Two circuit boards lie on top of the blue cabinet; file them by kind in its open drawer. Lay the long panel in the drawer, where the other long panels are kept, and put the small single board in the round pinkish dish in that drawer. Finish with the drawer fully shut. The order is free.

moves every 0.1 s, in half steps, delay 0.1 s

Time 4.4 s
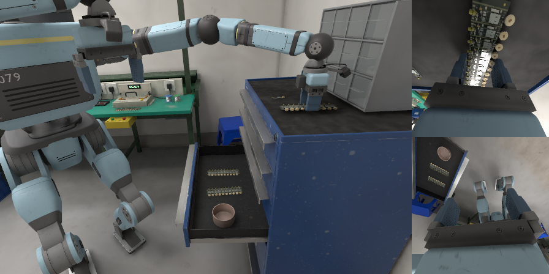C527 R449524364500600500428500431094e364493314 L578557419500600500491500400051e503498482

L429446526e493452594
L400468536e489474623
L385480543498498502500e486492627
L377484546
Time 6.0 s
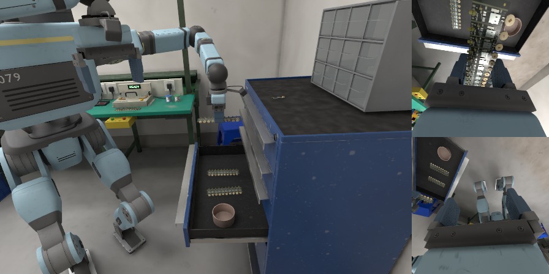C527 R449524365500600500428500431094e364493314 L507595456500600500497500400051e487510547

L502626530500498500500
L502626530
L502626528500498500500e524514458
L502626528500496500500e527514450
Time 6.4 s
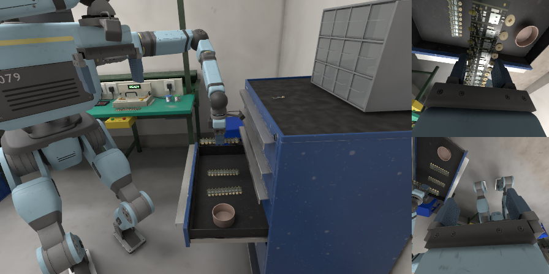C527 R449524365500600500428500431094e364493314 L508623462499600500499500400051e491513540

L502624528e527524446
L504622526500498498500e523540446
L507614521e516554453
L508608517500498500500e505568467
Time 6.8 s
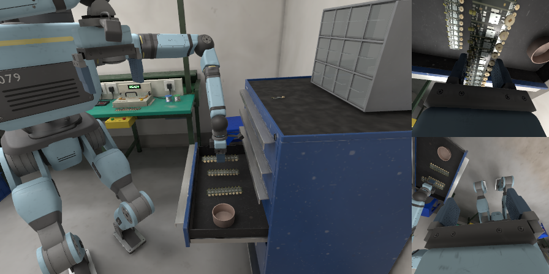C527 R449524364500600500428500431094e364493314 L509647467500600500500500400051e496522528

L512598510e497576478
L513584506e492572485
L512560502
L508538501
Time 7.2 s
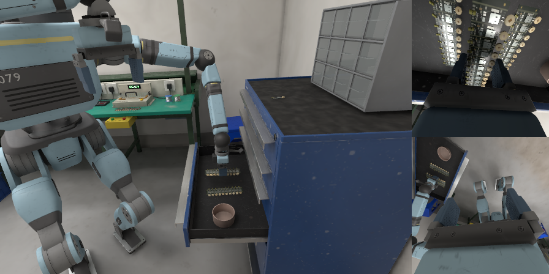C527 R449524365500600500428500431094e364493314 L511667469500600500501500400051e495536523

L504518499
hold
hold
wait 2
L500508500
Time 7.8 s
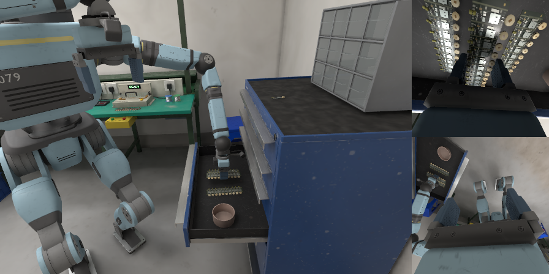C527 R449524365500600500428500431094e364493314 L511668469500600500501500400051e495538522

L500518500
L502532498
L502542498
L500536500
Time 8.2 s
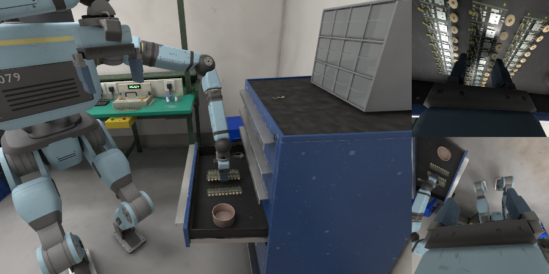C527 R449524365500600500428500431094e364493314 L512675469500600500501500400051e495543518

L500524500500500498510
L500510500
hold
hold
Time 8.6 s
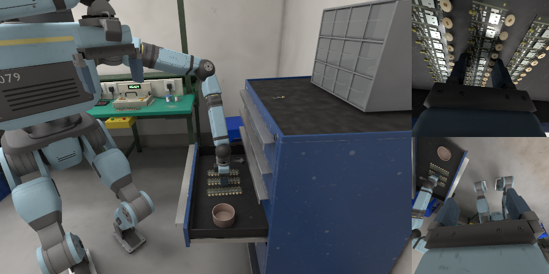C527 R449524365500600500428500431094e364493314 L512678469500600500501500400061e495545516

hold
L500500500
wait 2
L500486500
L500466500
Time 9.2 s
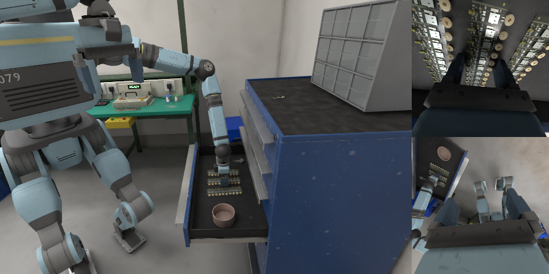C527 R449524364500600500428500431094e364493314 L512677469500600500501500400061e495544517

L500440500e504458530
L500418502500500502497e502444542
L502396500e494436559
L500382500500498500496e486434571
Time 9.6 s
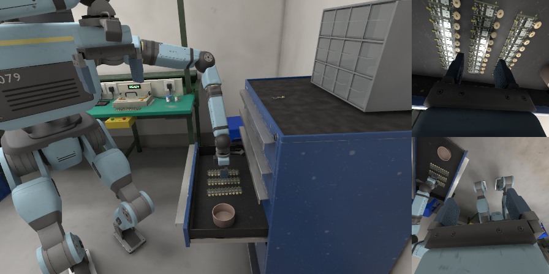C527 R449524364500600500428500431094e364493314 L512656469500600500501500400056e495533527

L502374498e480438572
L504370497500500500497e475444568
L505370495500500502500
L507370495500500502496
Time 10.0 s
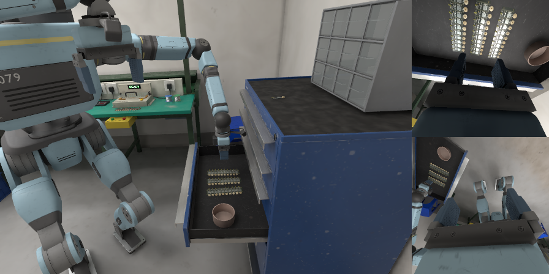C527 R449524364500600500428500431094e364493314 L513631468501600500501500400054e489520542

L509370493
L513370492500500500496
L515370492
L515370492500498502497
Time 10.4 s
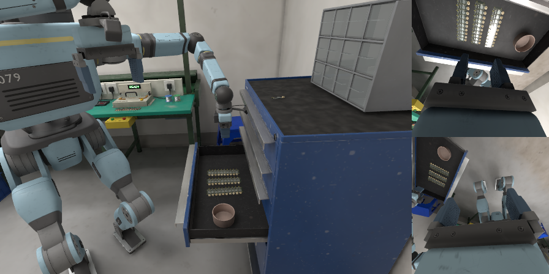C527 R449524365500600500428500431094e364493314 L515598466501600500502500400042e483515552

L521370489
L529372488500500502497
L543378488
L557386486
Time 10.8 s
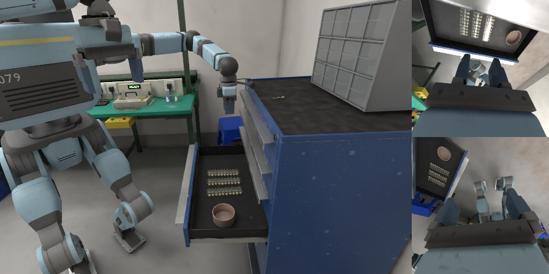C527 R449524365500600500428500431094e364493314 L523571464500600500502500400040e481513555

L576400483500498500500e525486466
Re500498500 L596416480500498500497e534480453
L612440480
L621462481
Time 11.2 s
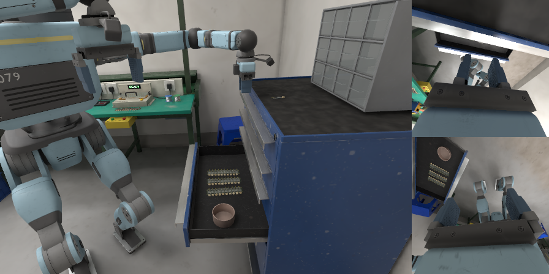C527 R449524365500600500428500431094e364493314 L541555460500600499503499400037e488509545

L615488486
L602506490502498498500
L572514494
L544512496
